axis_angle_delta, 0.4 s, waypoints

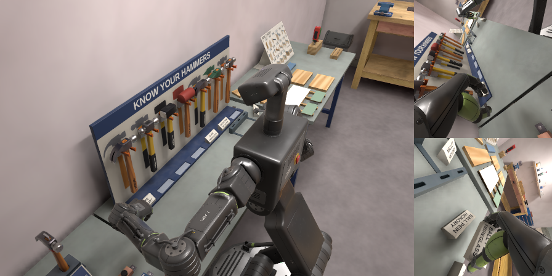R 164 -622 83, -39 -2 -92, 7 -100 0, 95, tips 16 -12 123, 21 98 125, 4 98 125, -13 97 122, -28 90 109. L 357 370 201, 34 0 -94, 0 100 0, 29, tips 15 -25 124, 24 -69 125, 6 -69 125, -9 -40 66, -21 -39 59. Base. Camera -265 850 1186, 43 -66 -62, -85 -53 -2

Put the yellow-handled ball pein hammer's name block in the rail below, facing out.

right position: 6.5 9.0 -0.1; rotation: 0.02 -0.03 1.00 23.1; gripper: 8.0; thumb: 0.0 3.5 0.5; index: 0.0 -2.0 0.1; middle: 0.0 -1.2 0.0; ring: 0.1 -0.3 0.0; little: 0.0 0.0 0.0
left position: 0.0 0.1 0.0; rotation: -0.77 0.63 -0.02 0.1; gripper: 2.9; thumb: 0.0 0.1 0.0; middle: 0.0 0.0 0.0; ring: 0.0 0.0 0.0; little: 0.0 0.0 0.0
base: 0.0 0.0 0.0
